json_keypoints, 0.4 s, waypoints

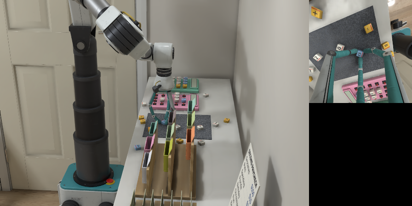R 354 -175 18, 0 0 -100, -65 76 0, 23, tips 0 -17 200, 15 9 200, -16 9 199. Base. Camera 465 -1842 853, -8 91 -41, 100 9 0
{"arm": {"points": [353.7, -175.0, 137.9, 367.5, -191.0, 17.9, 339.8, -158.6, 17.9], "thumb": [0.0, -17.2, 199.6], "index": [14.6, 8.9, 200.0], "middle": [-16.2, 9.3, 199.4]}, "base": [0.0, 0.0, 0.000]}

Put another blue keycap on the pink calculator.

{"arm": {"points": [361.1, -150.7, 166.3, 370.7, -161.0, 46.4, 352.6, -140.0, 46.3], "thumb": [0.0, -14.5, 199.4], "index": [10.9, 6.2, 198.9], "middle": [-13.6, 8.2, 199.1]}, "base": [0.0, 0.6, 0.000]}
